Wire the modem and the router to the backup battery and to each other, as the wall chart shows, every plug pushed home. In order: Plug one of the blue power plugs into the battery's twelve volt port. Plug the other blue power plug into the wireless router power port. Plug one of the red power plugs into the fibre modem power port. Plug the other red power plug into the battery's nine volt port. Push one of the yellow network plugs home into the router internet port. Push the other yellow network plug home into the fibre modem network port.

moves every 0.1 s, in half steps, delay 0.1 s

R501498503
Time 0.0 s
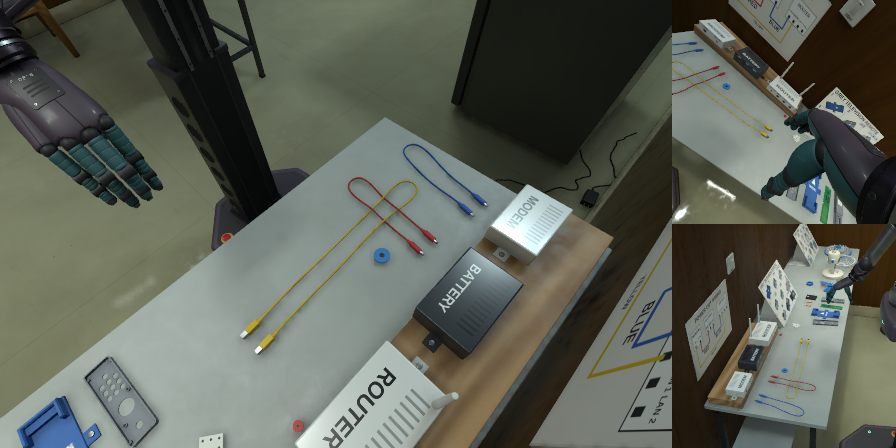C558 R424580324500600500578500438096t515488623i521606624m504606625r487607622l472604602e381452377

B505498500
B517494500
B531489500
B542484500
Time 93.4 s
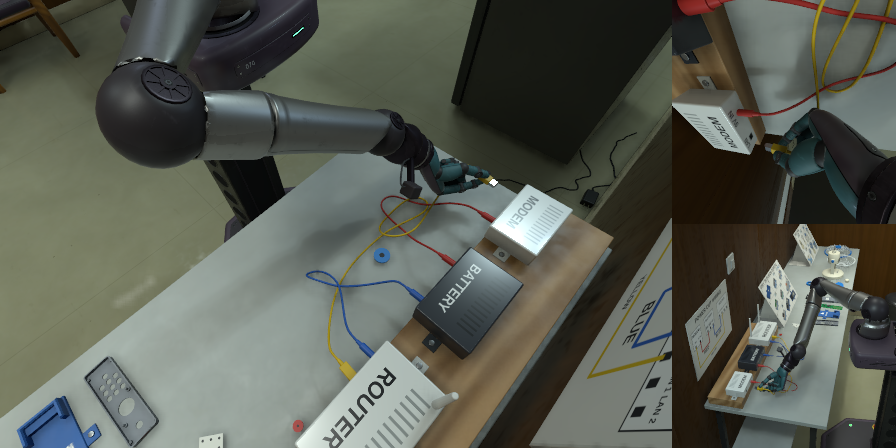C558 R562637357600505506494600504000t517538624i516558625m507545562r489543556l478542551e451555316

R526524473
R516512481t501525489i505474488
R507506490500500500500t500518493i503482493r500501499
Rt499512496i502487496
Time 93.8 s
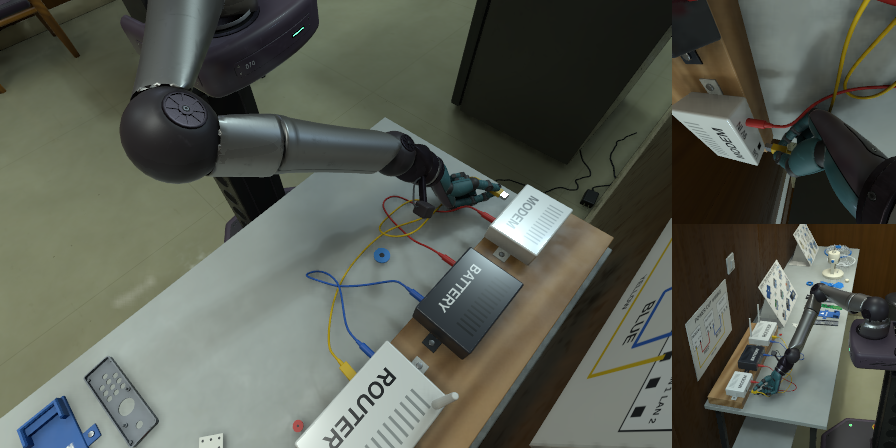C558 R566641353600503508497600503000t516538624i516558625m507545562r489543556l478542551e451562317

Rt500513496
hold
Ri502485495
hold
R500498500
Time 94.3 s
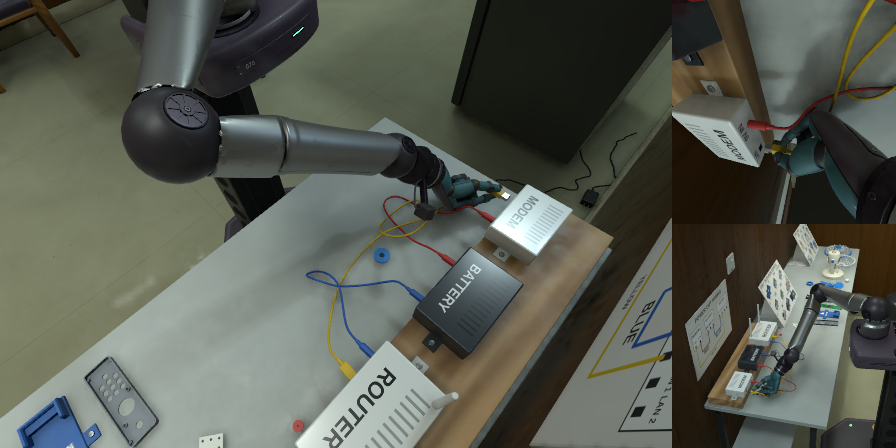C558 R567641353600503508497600503000t515537624i516559626m507545562r490543555l478542551e451563317

R503496499496498500500
R508496497493498501500
R509496495
R508498493
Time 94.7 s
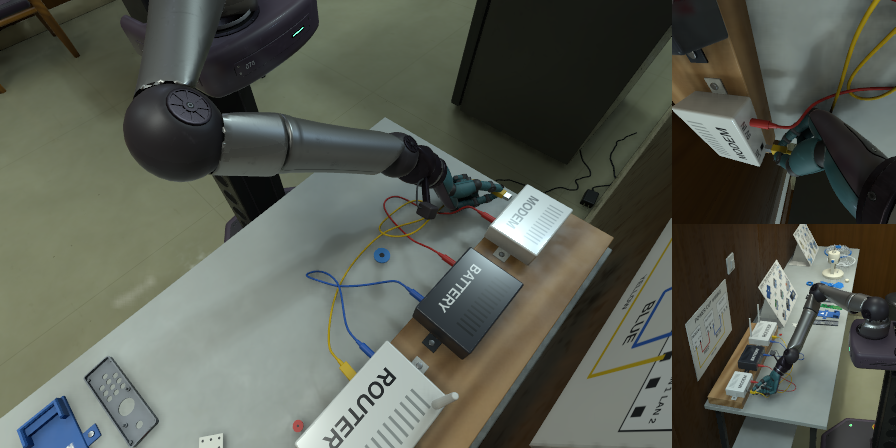C558 R568641353600503508496600501000t515537624i516559626m507545562r490543555l478542551e453562317

R506498492
R508498493
R510498494
R510496494
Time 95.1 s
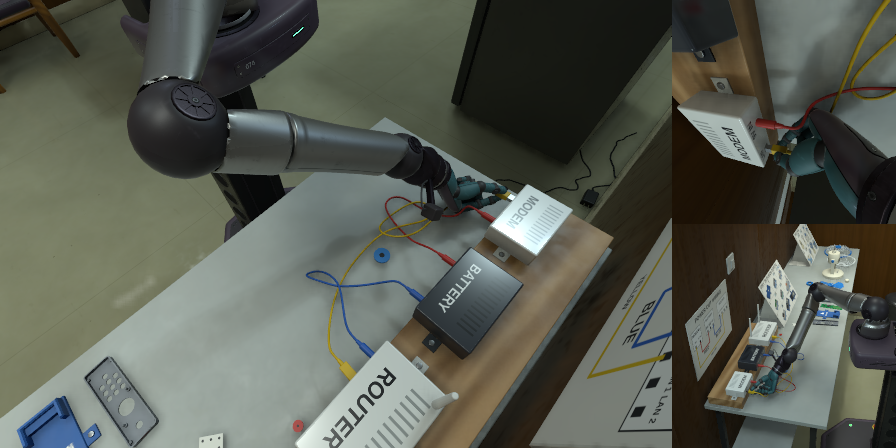C558 R569641351600504508496600500000t515537624i516559626m507545562r490543555l478542551e454561317

R507496494t502516495i503483494
Rt502519493i503480492
Rt502522491i504477490
Rt503525489i505474488
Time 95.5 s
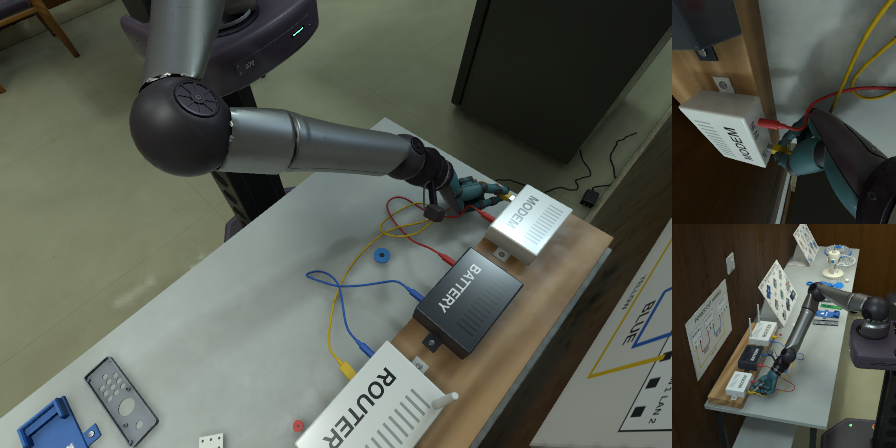C558 R570641351600504509496600501000t515538624i515559626m507545562r490543555l478542551e455560317

Rt504527488i506471487
Rt504529486i504468484
R504496497i506469484
R504496495
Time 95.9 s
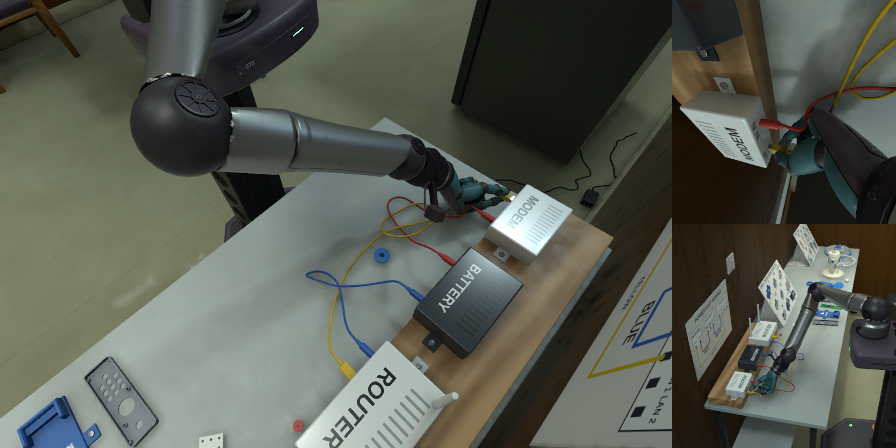C558 R570641351600504508496600500000t515538624i516559626m507545562r490543555l478542551e455560317

R507494494
R511494492
R511494492
hold
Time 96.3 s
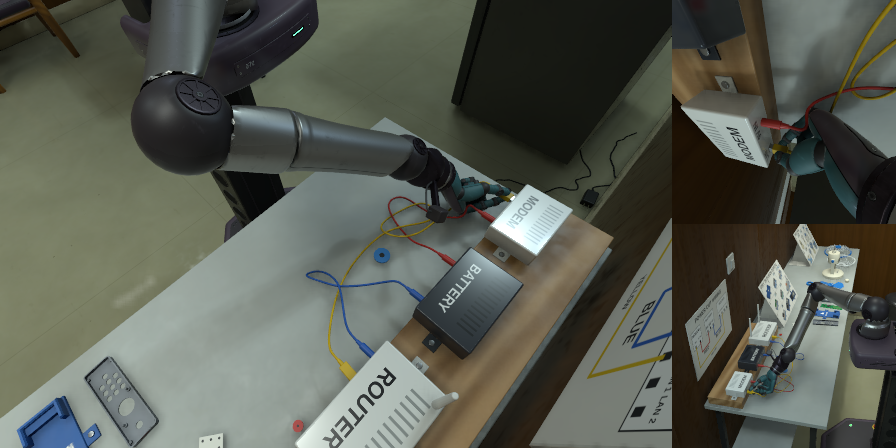C558 R571641350600504509496600501000t515539624i516559626m507545562r490543555l478542551e456560317

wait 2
R503496495t502515494i503483494
R498498499t501500500i500499500
R492502512498502495500t500498500i500502500
R486506524500502491500t500496500i499504500
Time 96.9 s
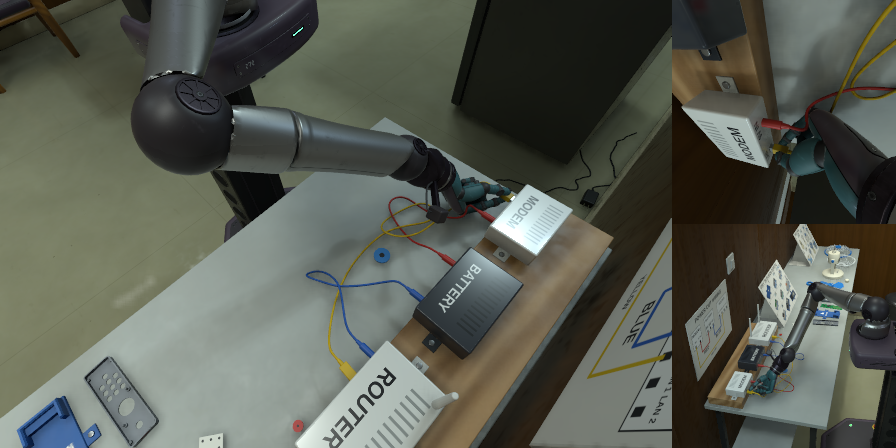C558 R571641350600504509496600500000t514538624i515561626m507545562r490543555l478542551e456560317

R481506531t500492500i499506499m500500502r500499502l500499501
R481502526500500496500t501492500i500504499m500497504r500498506l501497503
R488498516i500501499m500499505r500499504l500499504
Rt500498500i500499500m499499508r500497504l501499503
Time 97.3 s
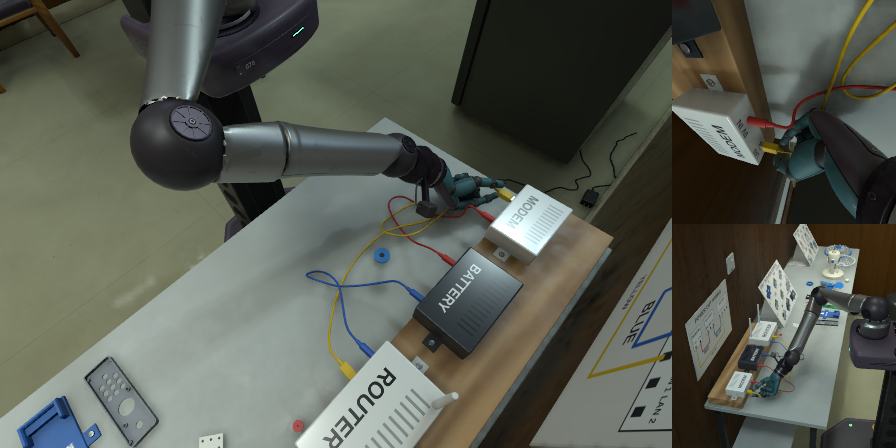C558 R568641354600500508500600500010t515529624i515566625m507543565r490542559l478540553e451567318

Rr500499505l500501504
Rt500501500m500500505r500499505l501499504
Rr500501503l501499504
Rm500501502r500500502
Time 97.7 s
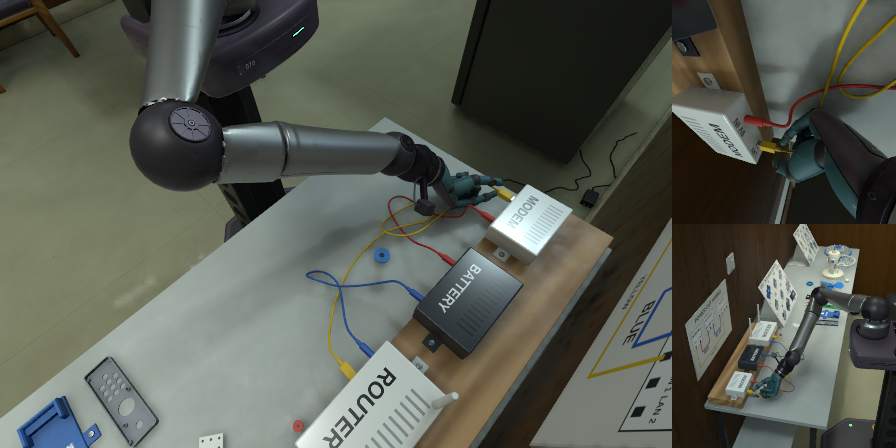C558 R568641355600500508500600500010t515529624i515565625m507543573r490540565l479539559e451567318

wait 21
Rt500504500i500495500
hold
Rt500504500i501495500
Rt500503500i501495500
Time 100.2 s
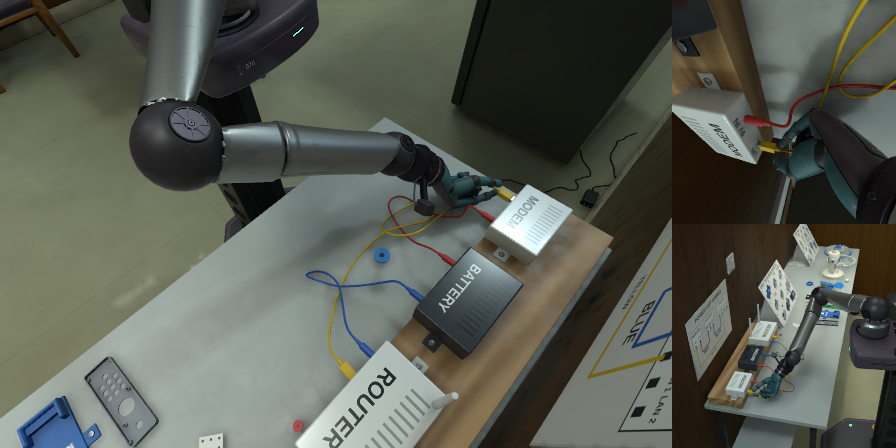C558 R568641355600500508500600500005t515532624i515561626m506544574r490540566l479539560e451567318

Rt500503500i501495500
R499500502t500503500i500495500
Rt500504500i500496500
Rt500504500i500500499
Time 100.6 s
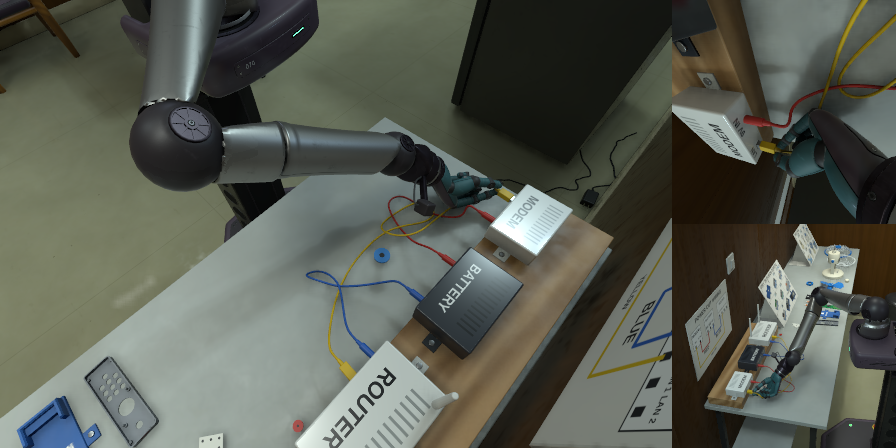C558 R568641355600500508500600500000t515536624i516556626m506544574r490540566l479539560e451567318

Rt500502500
Rt500503499i501493498r500500499
Rt500505498i501490498m500500497r500500497l500500498
Rl501500497
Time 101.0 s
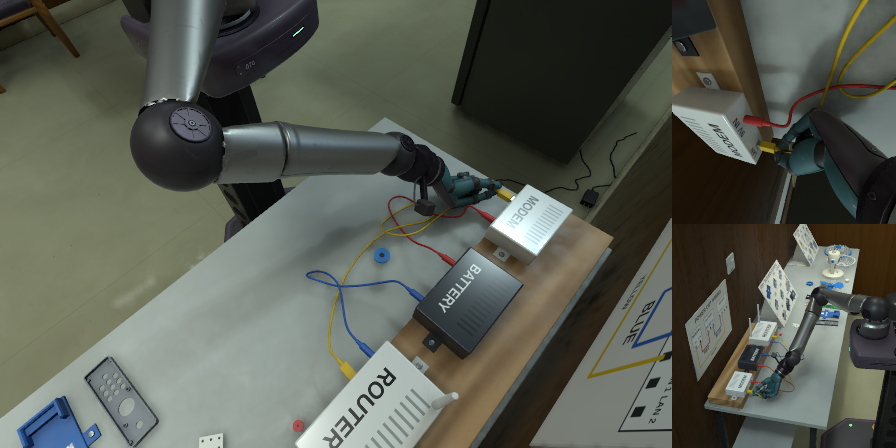C558 R568641355600500508500600500000t515538624i516555625m506544574r490540566l479539559e451567318

Rm500500497r500500497
Rm500500497r500500497l501501497
Rt500507498i501492497m500500497r500500497
Rm500500497r500500497l500500498
Rt501507498m500500497r500501497l500501498
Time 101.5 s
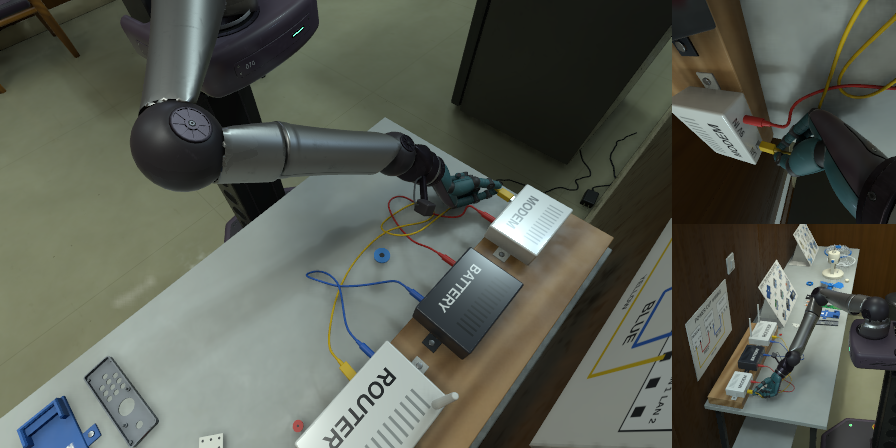C558 R568642355600500508500600500000t515537624i516553626m506544569r490540561l479539555e451567318

Rm500500497
Rt501508497i502491497m500500497r500501498l500501498
Rm500500497r500501498
Rm500501498l500501499
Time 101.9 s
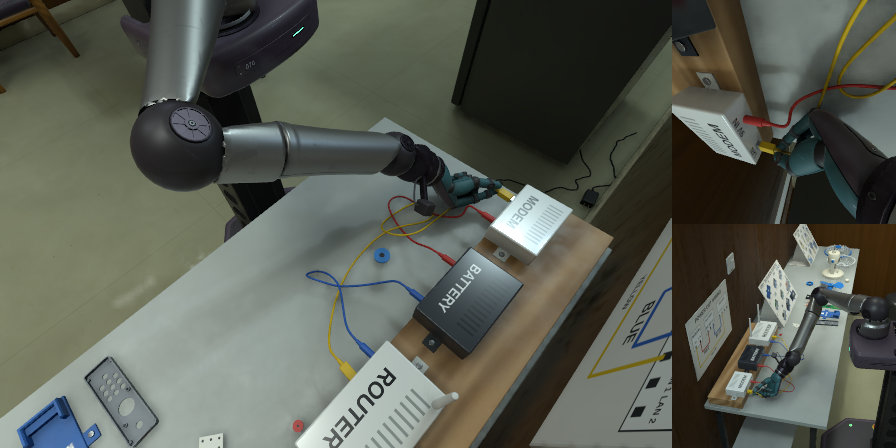C558 R568642355600500508500600500000t515537624i516553625m506544565r490541558l479540553e451567318

R500498496t500509498r500501499l500501499
R502498492i501490496
R504496486t500509497m500500499r499501499
R509494482t501511497i502488496
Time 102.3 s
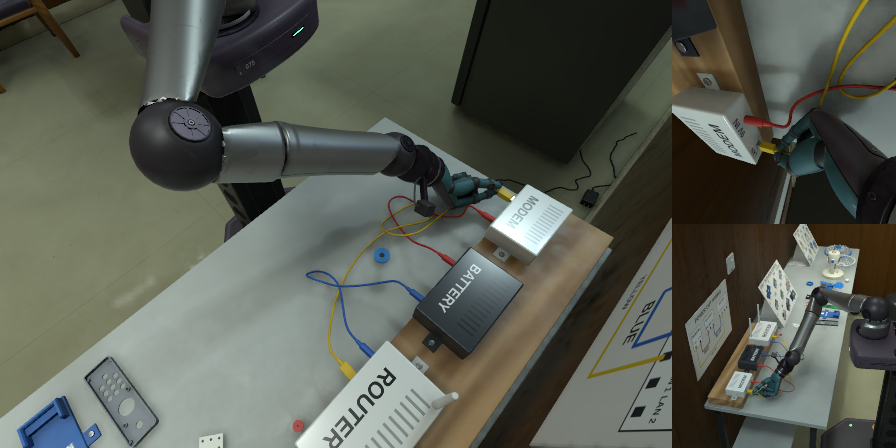C558 R568641355600500508500600501000t515537624i517553625m506545563r490542557l478542551e451567318

R511492481t502512496i502487495
R514492480t503513495i503486494r500501499
R513494477t503513495i503485494
R511496477
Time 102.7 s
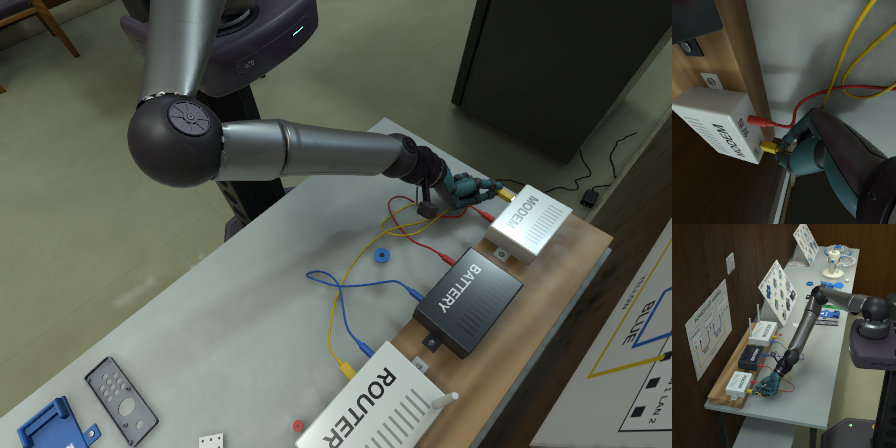C558 R568641354600500509499600501000t514539623i517553626m506545563r490543556l478542551e451566318

R510498483
R510498485
R511498485
R510496487
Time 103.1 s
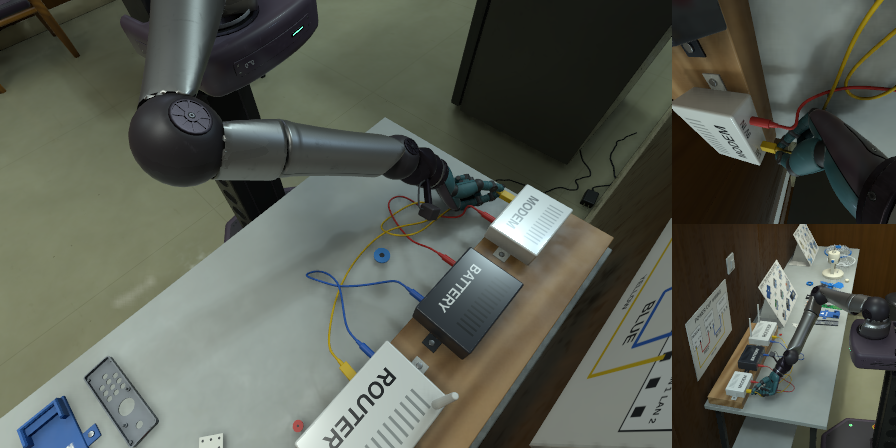C558 R569641353600501509499600501000t514539623i517554626m506545562r490543556l478542551e452565318

R507496490
R501498494
R497500496
R496500500
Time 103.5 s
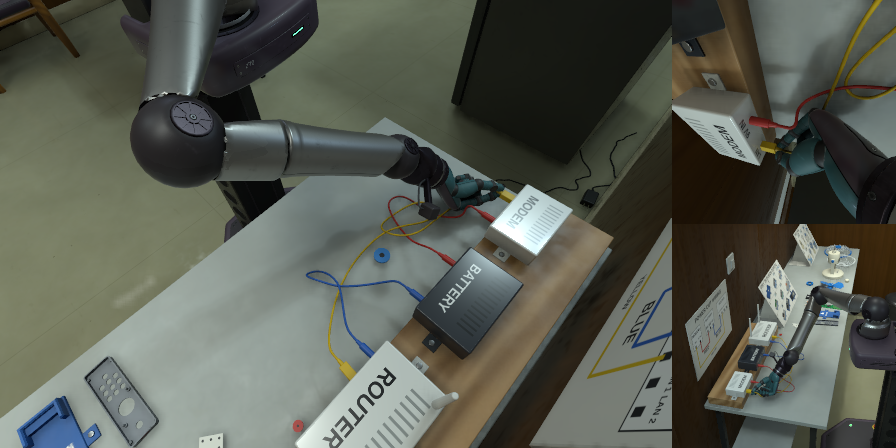C558 R569641353600500509499600501000t514539623i518553626m506545562r490543556l478542551e452566318

R496500500
hold
hold
hold
Rt501506498i500492497m500499503r500499502l500500501
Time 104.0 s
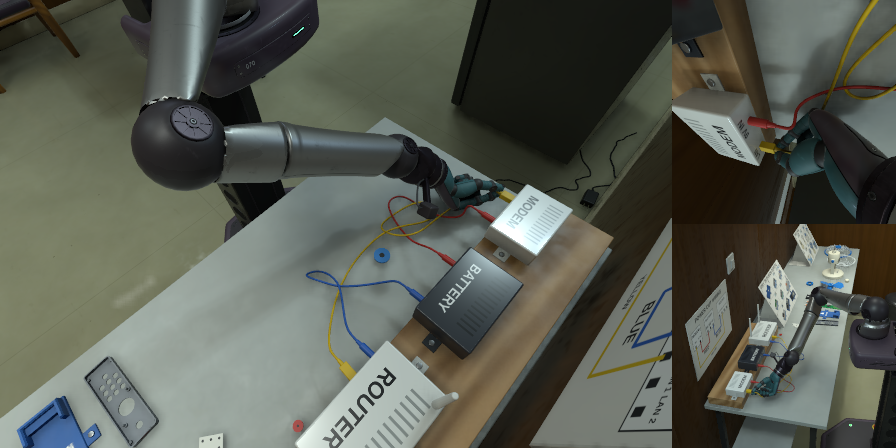C558 R569642354600500508500600501000t515539624i518553626m506545562r490543556l478542551e451567318

Rt500494500i499506499m500499506r500499504l501498505
Rt500486501i498516500m500499510r500497507
Rt500486501i498518500m500500509r500498507l501498506
Rm500500505r500499505
Rt500496500i499504500r500500502l500500502
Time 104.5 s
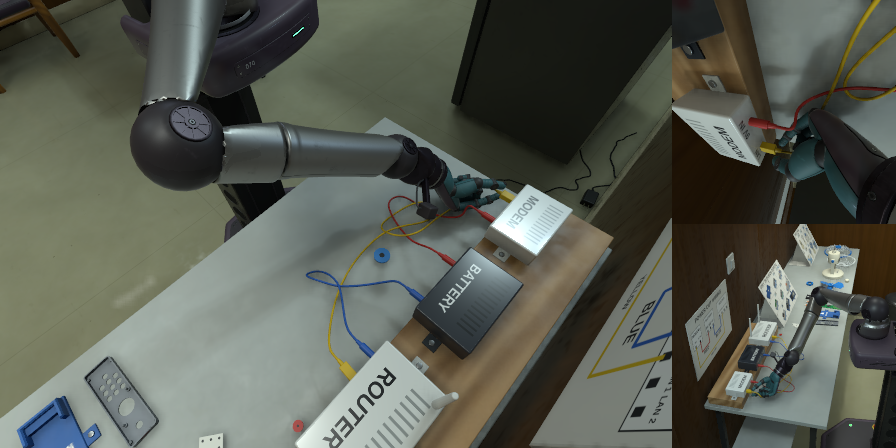C558 R568642353600500508500600500012t515527624i516566625m506543572r490540563l479539557e451567318

Rt500499500r500500502l500500501
R496498503l500500501
R484498501
R467496500
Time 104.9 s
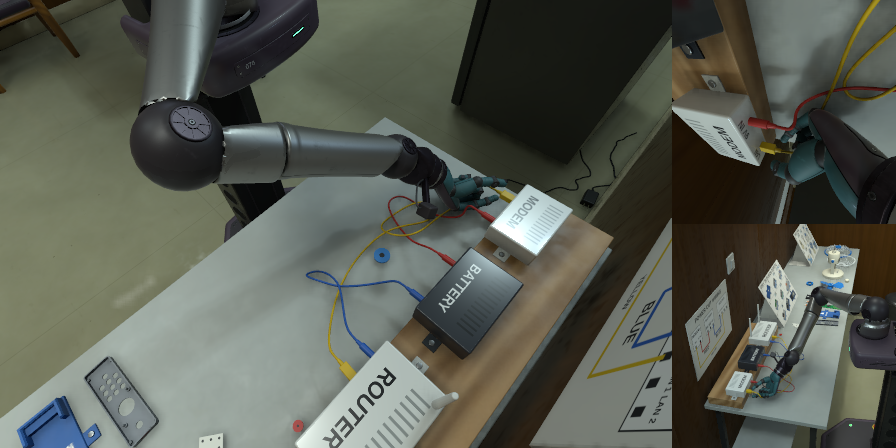C558 R568642353600500508500600500018t515523625i515570625m506544574r490540566l479539559e451567318

R453482502
R447466510
R441446521e460454492
R441434532
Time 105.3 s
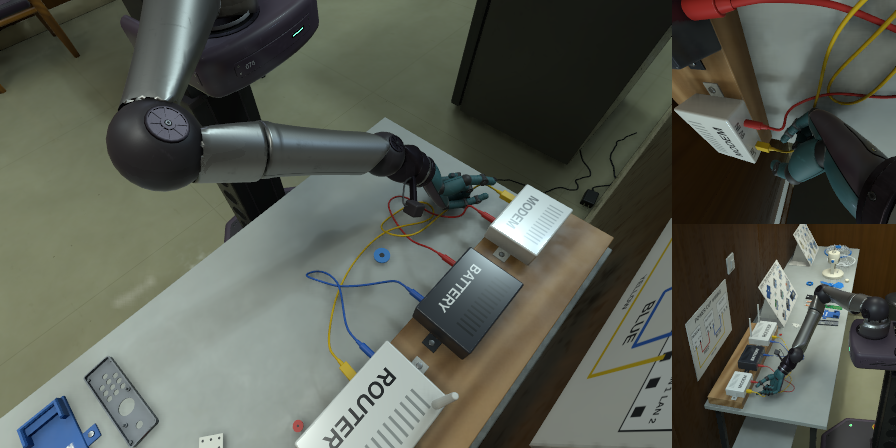C558 R562639354600500508500600500018t515523625i515570625m506544574r490540566l479539560e444565317

R436424545
R435418553
R433416561
R434418564
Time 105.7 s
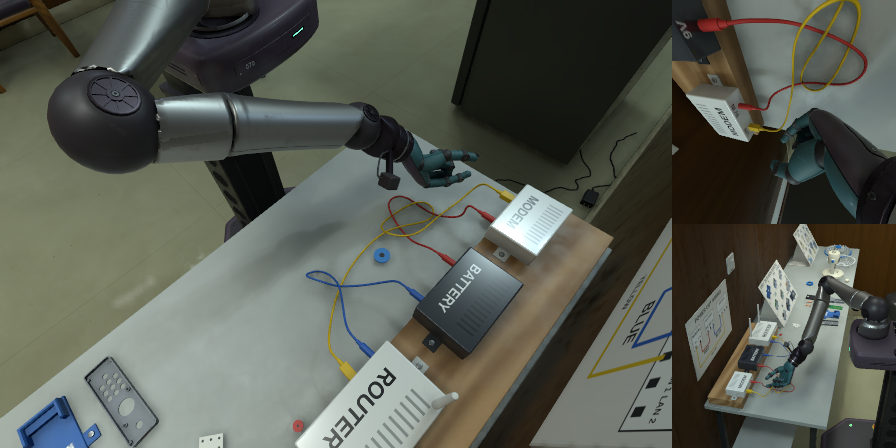C558 R551627360600500508500600500018t515523625i515570625m506544574r490540566l479539560e437555316

R438424561
R445432556
R453440548
R461450541
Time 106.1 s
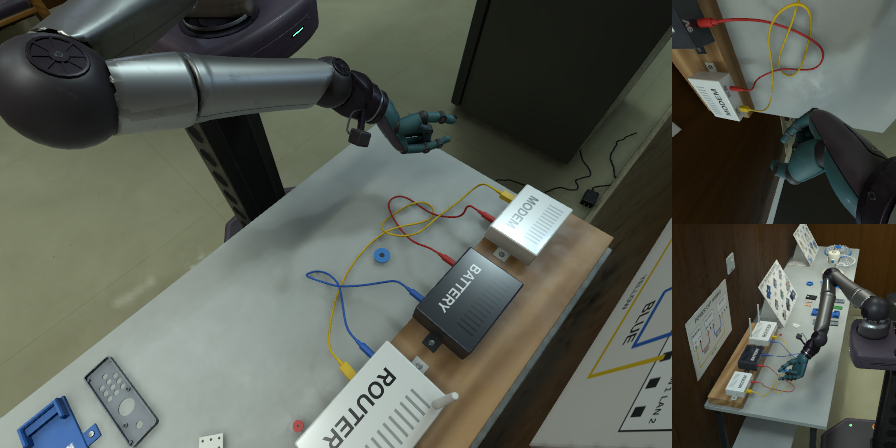C558 R540614371600501508499600500018t515523625i515570625m506544574r490540566l479539560e432546316

R474468527
hold
hold
hold
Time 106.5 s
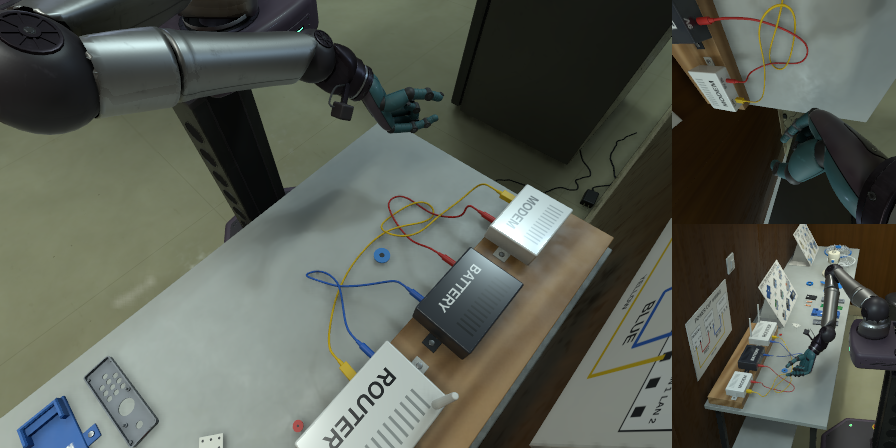C558 R535607376600500508500600500018t515523625i515570625m506544574r490540566l479539560e430543316

hold
hold
hold
hold
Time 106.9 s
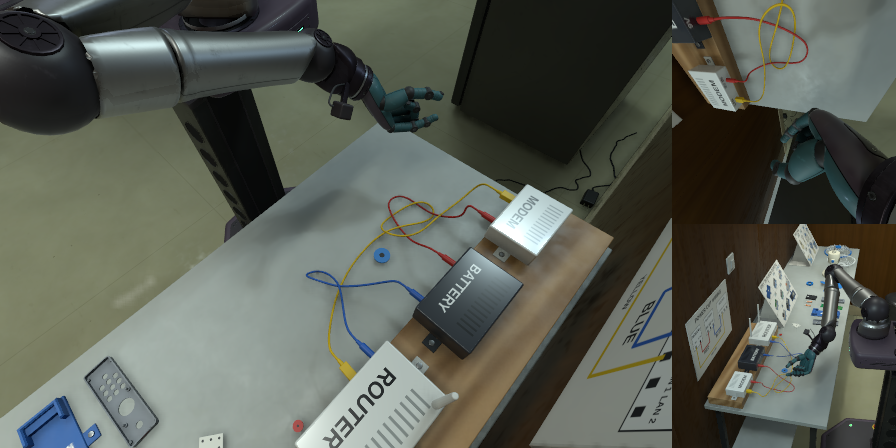C558 R535607376600500508500600500018t515523625i515570625m506544574r490540566l479539560e430543316

hold
hold
hold
hold
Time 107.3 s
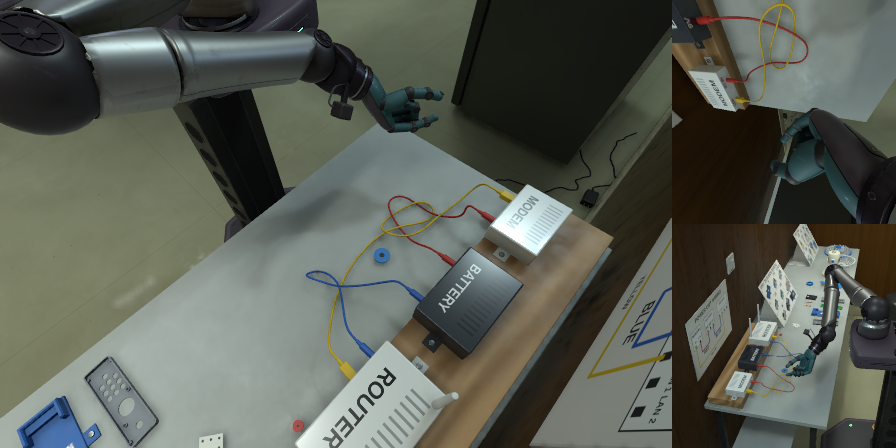C558 R535607376600500508500600500018t515523625i515570625m506544574r490540566l479539560e430543316

done
